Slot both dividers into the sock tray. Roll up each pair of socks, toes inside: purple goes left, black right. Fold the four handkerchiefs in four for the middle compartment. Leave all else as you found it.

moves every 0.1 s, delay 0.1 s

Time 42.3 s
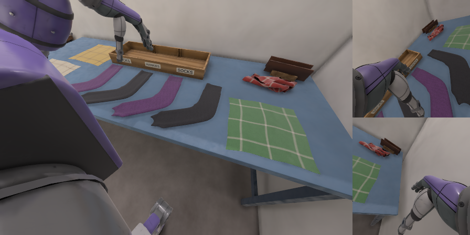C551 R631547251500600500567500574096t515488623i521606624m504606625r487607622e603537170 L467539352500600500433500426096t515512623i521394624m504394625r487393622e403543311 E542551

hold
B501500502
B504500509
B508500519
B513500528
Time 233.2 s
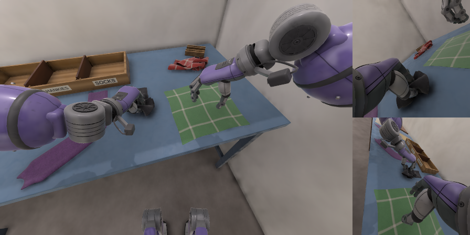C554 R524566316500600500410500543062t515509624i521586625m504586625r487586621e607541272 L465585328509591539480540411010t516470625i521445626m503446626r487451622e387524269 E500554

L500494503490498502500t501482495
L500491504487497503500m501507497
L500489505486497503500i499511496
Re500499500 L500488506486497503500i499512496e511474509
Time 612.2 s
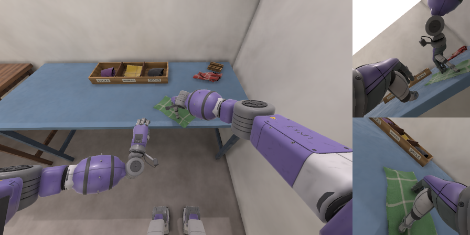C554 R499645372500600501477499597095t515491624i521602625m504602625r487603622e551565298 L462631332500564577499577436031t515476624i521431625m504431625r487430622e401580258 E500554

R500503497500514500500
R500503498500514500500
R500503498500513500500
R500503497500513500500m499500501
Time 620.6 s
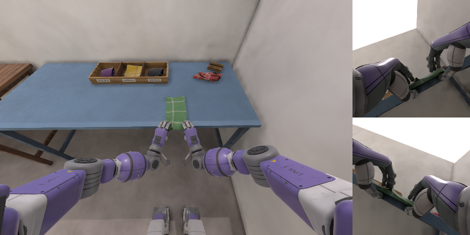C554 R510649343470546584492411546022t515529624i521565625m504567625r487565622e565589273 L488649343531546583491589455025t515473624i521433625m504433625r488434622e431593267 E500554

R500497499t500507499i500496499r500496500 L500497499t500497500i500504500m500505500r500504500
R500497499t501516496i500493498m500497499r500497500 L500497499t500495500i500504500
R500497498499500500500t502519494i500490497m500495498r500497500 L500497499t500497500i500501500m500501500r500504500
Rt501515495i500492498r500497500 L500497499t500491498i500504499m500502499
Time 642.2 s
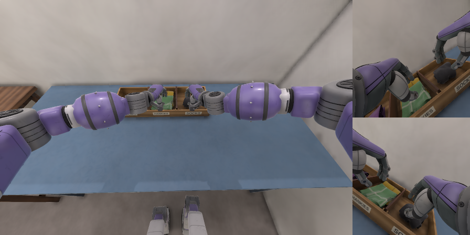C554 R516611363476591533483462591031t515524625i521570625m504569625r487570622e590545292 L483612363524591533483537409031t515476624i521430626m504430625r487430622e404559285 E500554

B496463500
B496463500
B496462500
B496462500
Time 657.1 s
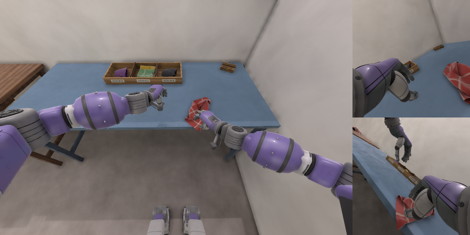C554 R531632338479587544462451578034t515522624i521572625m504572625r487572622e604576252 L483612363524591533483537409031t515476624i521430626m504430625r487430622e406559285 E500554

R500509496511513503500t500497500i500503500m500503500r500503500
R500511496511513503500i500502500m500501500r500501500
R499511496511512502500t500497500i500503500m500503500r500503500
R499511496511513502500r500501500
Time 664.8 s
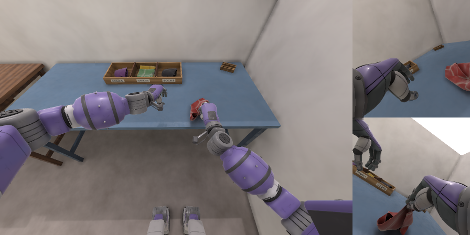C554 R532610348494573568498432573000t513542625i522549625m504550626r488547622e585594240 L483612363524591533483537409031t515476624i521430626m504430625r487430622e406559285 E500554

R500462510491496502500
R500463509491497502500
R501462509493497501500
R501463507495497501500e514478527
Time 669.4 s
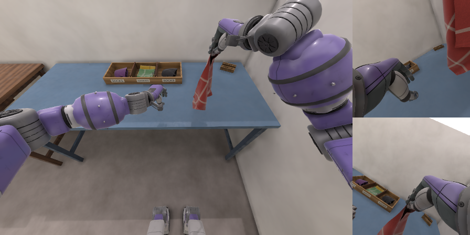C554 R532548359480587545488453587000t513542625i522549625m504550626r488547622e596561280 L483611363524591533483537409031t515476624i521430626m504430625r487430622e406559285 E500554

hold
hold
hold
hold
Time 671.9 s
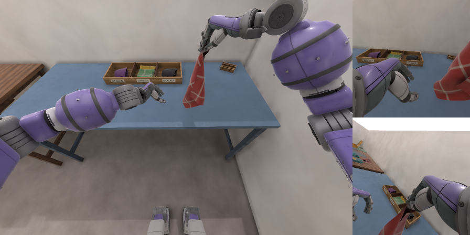C554 R524548365459587526442453567000t512542625i522548625m504551626r488547622e594556285 L483601356559577522531503405036t515479624i521427626m504428625r487427622e400561279 E500554

R495499504500489500500 L502493495500497492500i500499500m500499500r500499500
R496499505500489500500 L503492495502498491500
R495500505500489500500 L504492495503498491500t500501500
R495500505500489500500 L505492495504499491500
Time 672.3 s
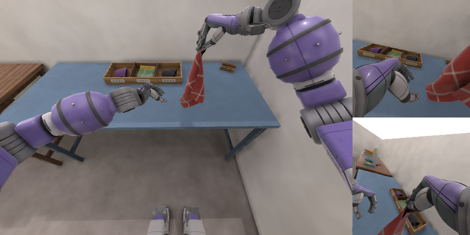C554 R521548367455587518432453556000t512542625i522548625m504551626r488547622e589555289 L484597354568569526536500407038t515479624i521427626m504427626r487426622e398563275 E500554

R494500505500489500500 L505492495504499491500
R494500505500489500500 L506493495504498490500
R495501505500489499500 L506493495504498491500t500501500i500499500m500499500r500499500e500508492
R495500505500489499500m501491496 L507492495504499491500
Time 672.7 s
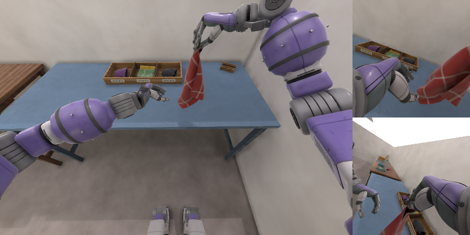C554 R519548369452587510423453543000t512542624i522548625m504551626r488547622e583552295 L487594352576557531538501407039t515480624i521426626m504426626r487426622e398567271 E500554

R495500505500489500500 L507492495504499491500
R495501505500489500500 L507493495503498491500
R494500505500489500500 L506493495503498491500t500501500m500499500
R494499505500490500500 L506493496504498491500
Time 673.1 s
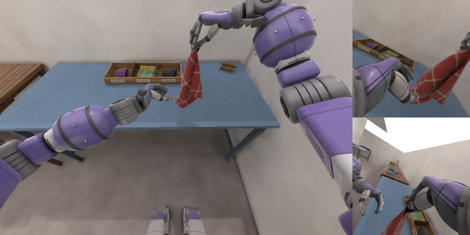C554 R516548371451587502417453529000t512542624i522548625m504551627r488547622e575547300 L490590350582544536540500408040t515481624i521426626m504425626r487425622e399572268 E500554

R495500504500491499500 L506494496504499492500
R497500503500492499500 L505495497502499494500
R498500503500495500500 L503496498502499496500
R499500502500498500500 L502498499501500498500
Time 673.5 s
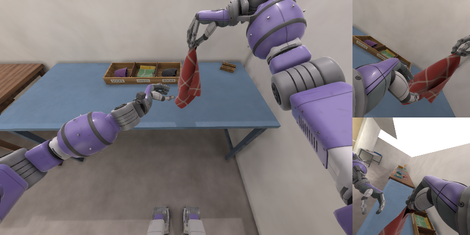C554 R515548372452587496414453520000t511542624i522548625m504551627r488547622e568540304 L492587349585535539542500409041t515481624i521426626m504425626r487425622e401576265 E500554

L501499500500500499500
L500500500
hold
hold
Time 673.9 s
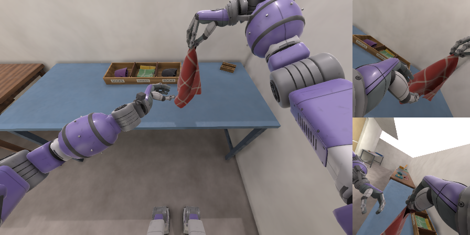C554 R515548372452588496414453519000t511542624i522548625m504551627r488547622e568540304 L492587349586534539541500409041t515481624i521426626m504425626r487425622e401576264 E500554

hold
hold
hold
hold
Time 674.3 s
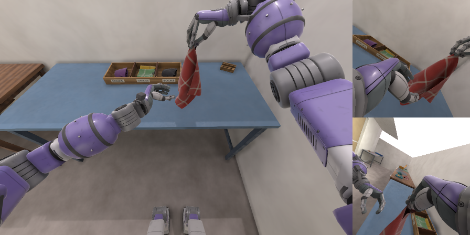C554 R515548372452588496414453520000t511542624i522548625m504551627r488547622e568540304 L492587349586534539541500409041t515481624i521426626m504425626r487425622e401576264 E500554

hold
hold
hold
hold
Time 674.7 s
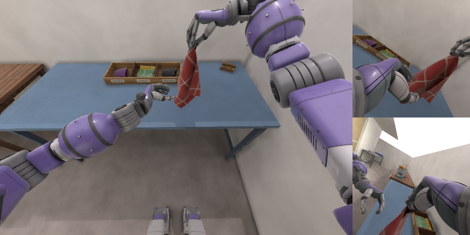C554 R515548372452588496414453520000t511542624i522548625m504551627r488547622e568540304 L492587349585534539542500409041t515481624i521426626m504425626r487425622e401576264 E500554

hold
hold
hold
hold
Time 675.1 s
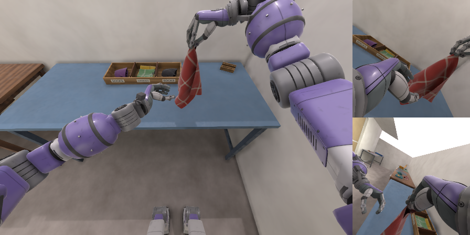C554 R515548372452588496414453520000t511542624i522548625m504551627r488547622e568540304 L492587349585534539542500409041t515481624i521426626m504425626r487425622e401576264 E500554

hold
hold
hold
hold
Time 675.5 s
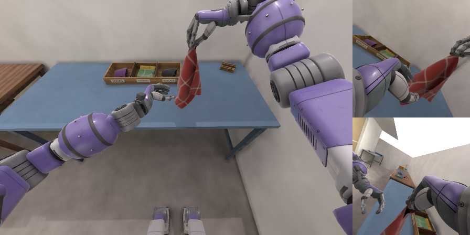C554 R515548372452588496414453520000t511542624i522548625m504551627r488547622e568540304 L492587349585534539542500409041t515481624i521426626m504425626r487425622e401576264 E500554

hold
hold
hold
hold
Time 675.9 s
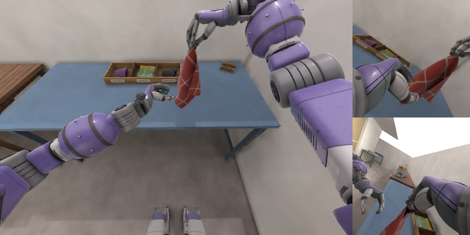C554 R515548372452588496414453520000t511542624i522548625m504551627r488547622e568540304 L492587349585534539542500409041t515481624i521426626m504425626r487425622e401576264 E500554

hold
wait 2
L503502502m500501500
L506505504501499499500t500499500i500501500r500501500
R500500500 L510507505501498498500m500502500
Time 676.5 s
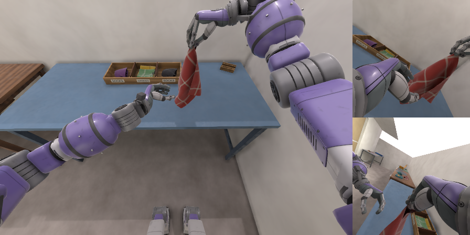C554 R515548372452588496414453520000t511542624i522548625m504551627r488547622e568540304 L493587349585534539542500409041t515481624i521426626m504425626r487425622e402577265 E500554

L512509506501498498500t500498500i500502500m500502500r500502500e515512503
L513509508501498498500t500495499i500504499m500502499e516511504
L513509508501497498500t500498500i500502500m500502500r500502500e518512503
L512508507501497498500t500497500i500503500
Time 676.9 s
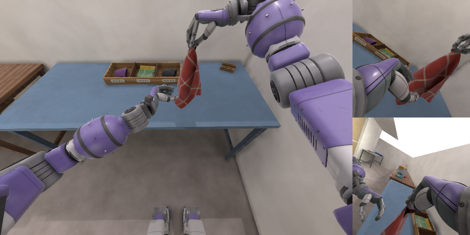C554 R515548372452588496414453520000t511542624i522548625m504551627r488547622e568540304 L498591353585531542544500410035t515478624i521429625m504428625r487427622e410583266 E500554

L513509507501498498500t501493499i500505499m500503499
L514508507501498498500t500499500i500501500m500501500
L515507507r500501500
L515505506i500497501
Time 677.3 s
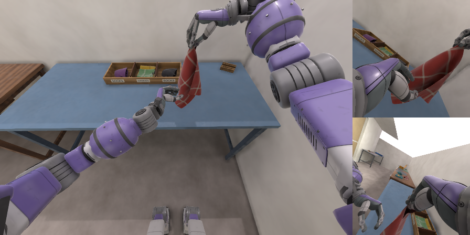C554 R515548372452588496414453520000t511542624i522548625m504551627r488547622e568540304 L504595356585528546547500412029t515474624i521432625m504430625r487428622e418588266 E500554

L515504505i500499500m500501500
L516503505m500501500
L516503505
L516503505e514502507
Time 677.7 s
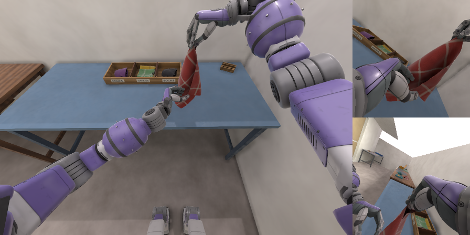C554 R515548372452588496414453520000t511542624i522548625m504551627r488547622e568540304 L511596358585528546547500412031t515476624i521430625m504430625r487429622e424589268 E500554

L516502503e514502507
L516501502e514502505
L515501502e514502504
L511501502e510501503
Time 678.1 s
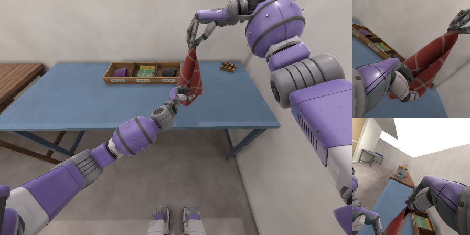C554 R515548372452588496414453520000t511542624i522548625m504551627r488547622e568540304 L518597359585528546547500412031t515476624i521430625m504430625r487429622e430590270 E500554

L507501501
hold
L501500500
hold
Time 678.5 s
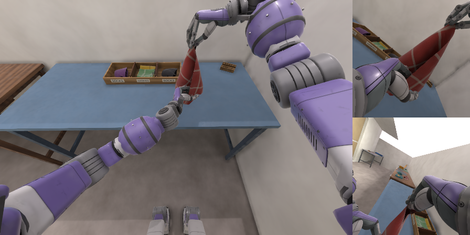C554 R515548372452588496414453520000t511542624i522548625m504551627r488547622e568540304 L521597360585528546548500412031t515476624i521430625m504430625r487429622e433591271 E500554

hold
hold
hold
hold
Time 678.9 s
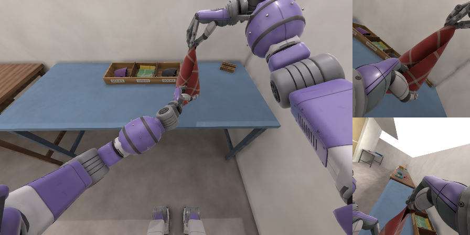C554 R515548372452588496414453520000t511542624i522548625m504551627r488547622e568540304 L521597360585528546548500412031t515476624i521430625m504430625r487429622e433591271 E500554

hold
L499500500t500499500i500501500m500501500r500502500
L498500501t500496500i500502500r500507500
L498500501t500498500m500502500r500503500
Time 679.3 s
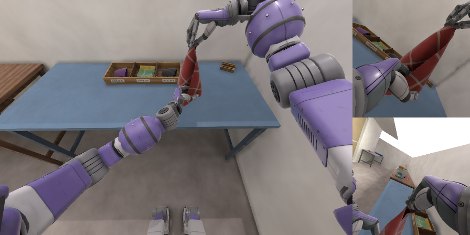C554 R515548372452588496414453520000t511542624i522548625m504551627r488547622e568540304 L521597360585528546548500412031t515476624i521430625m504430625r487429622e433591271 E500554

L497500501t500498500r500505500
L497500501t500492498i500505499m500503499
L497500502t500496500i500505500m500505500r500504500
L497500502
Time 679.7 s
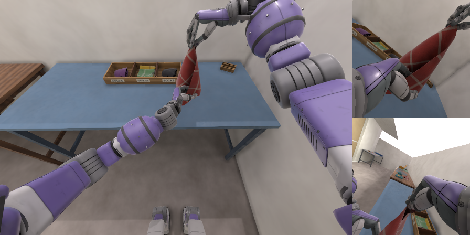C554 R515548372452588496414453520000t511542624i522548625m504551627r488547622e568540304 L520597361585528546548500412021t515470623i521435625m504433625r487436622e432590271 E500554

L497500501t500499501i500503500m500504500r500503500
L497500501t500498500i500504500m500504500
L497501502t500497500i500504500m500505500r500504500
L496501502t500496500i500504500m500504500
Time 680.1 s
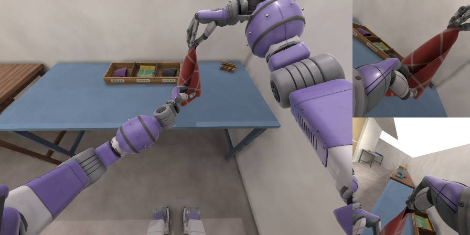C554 R515548372452588496414453520000t511542624i522548625m504551627r488547622e568540304 L518597361585528546547500412014t515468624i521439625m504439625r487439622e432590271 E500554

L496500501i500504500m500505500r500505500
L497500501t500496500i500504500m500505500r500506500
L498500501t500496500i500505500m500505500r500506500
L498500501t500496500i500505500m500505500r500506499
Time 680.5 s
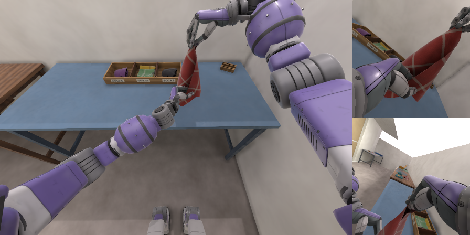C554 R515548372452588496414453520000t511542624i522548625m504551627r488547622e568540304 L517598362585528546548500412004t515464624i521444625m504445625r487446622e431590271 E500554

Lt500496500i500505500m500505500r500506499
Lt500496500i500505500m500505500
L500500500t500495500i500506499m500505500
Lt500493499
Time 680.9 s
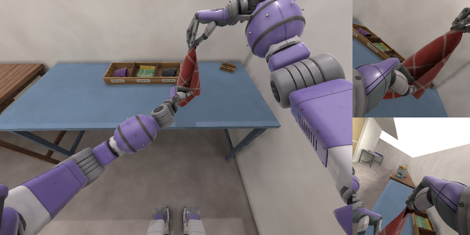C554 R515548372452588496414453520000t511542624i522548625m504551627r488547622e568540304 L516598362585528546548500412000t515462625i522448626m504450626r487452621e430590271 E500554

Lt500493499i499503499m500502499
Lt501488496i499507497m501504497
Lt502481492i498512495m501507496
Lt503476490i498514494m501508496
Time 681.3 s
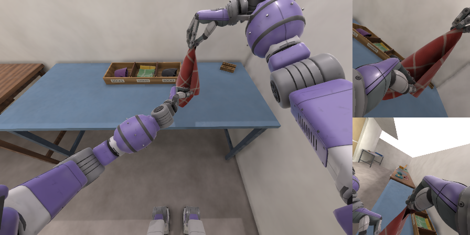C554 R515548372452588496414453520000t511542624i522548625m504551627r488547622e568540304 L516598362585528546548500412000t514460625i522450625m504451626r487453621e430590271 E500554

hold
Lt503477491
hold
hold
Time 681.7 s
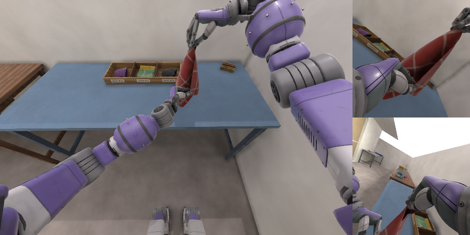C554 R515548372452588496414453520000t511542624i522548625m504551627r488547622e568540304 L516598362585528546548500412000t514460625i521450626m504452626r487453621e430590271 E500554

Li498514494
hold
hold
hold
R501500499500502500500 L496498499499500501500
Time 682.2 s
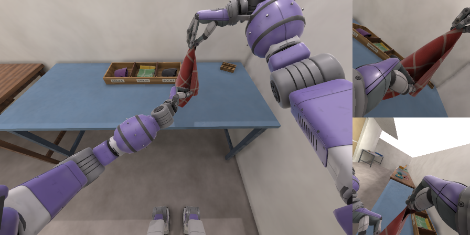C554 R515548372452588496414453520000t511542624i522548625m504551627r488547622e568540304 L516598362585528546548500412000t513460625i519450626m504451626r487453621e430590271 E500554

R501501497500506500500 L491495499498500503500
R503502495500509500500 L486493498497500506500
R503503494500511500500 L483491497497500507500e478483509
R503503494500512501500 L482491496496501507500
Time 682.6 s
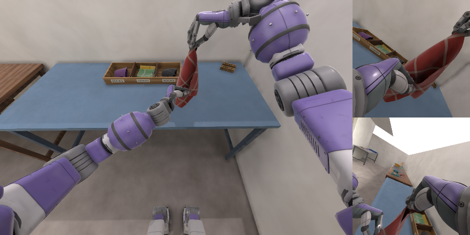C554 R516549371452588502417454530000t511542624i522548625m504551627r488547622e575547300 L511595361582535545548500412000t513460625i518450626m504451626r487453621e423585274 E500554

R503504494500512501500 L481490497496501508500
R504505493499512500500e522513485 L482491496496501508500
R504504493499512500500 L483490496496501508500
R503505493499511500500 L485491497497502509500
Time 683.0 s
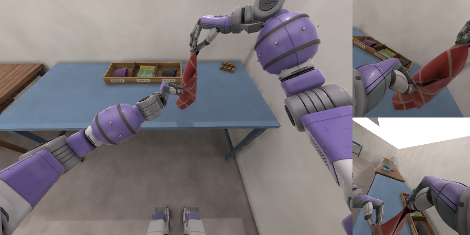C554 R517551368453588510424454545000t512542624i522548625m504551627r488547622e584553294 L503591359578547541546500411000t513460625i518450626m504451626r487453621e415578277 E500554

R502504494499510501500 L487492498498503510500
R503505496498510500500 L488493499499504511500
R503505496497509500500 L490493499500505511500
R503504495497509500500 L490493498499505511500
